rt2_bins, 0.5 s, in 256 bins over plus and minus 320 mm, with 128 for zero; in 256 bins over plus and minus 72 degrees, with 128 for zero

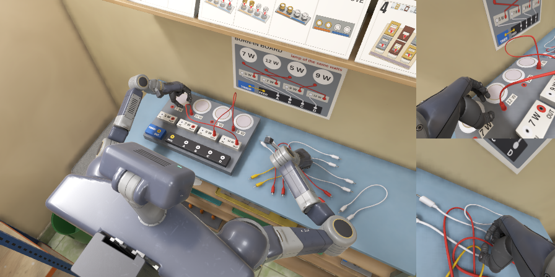R 565 -218 1, 0 1 -100, 90 -44 -1, 1, tips 17 35 107, 18 59 108, 7 44 74, -10 40 66, -22 40 59. L 608 327 89, 2 -34 -94, -92 37 -15, 28, tips 15 -25 125, 24 -69 125, 7 -68 125, -10 -40 65, -21 -39 59. Base. Camera -107 -304 1202, 44 33 -83, 48 -87 -9

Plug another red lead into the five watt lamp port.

0 128 128 128 128 128 128 255 128 129 128 129 125 127 128 128 128 128 128 128 128 128 128 103 133 150 128 128 128 184 128 128 128 128 128 128 128 128 128 128 128 128 128 128 128 128 128 128
